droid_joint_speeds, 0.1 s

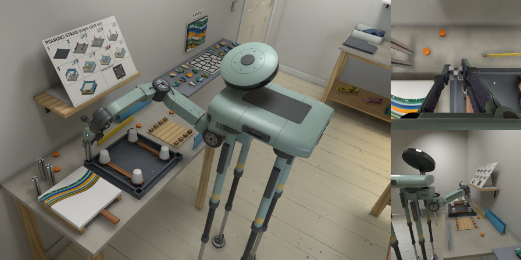R joints -2 113 -90 88 -97 92 90, 707 405 971, 50 -1 -87, -1 -100 1, 23. Torso joints 609. Base. Camera -291 1235 2085, 36 -70 -62, -84 -53 11

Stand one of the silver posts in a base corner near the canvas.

[-0.02, -0.05, -0.05, 0.02, -0.05, -0.04, 0.05, 0.87, 0.000, 0.000, 0.000, 0.00]
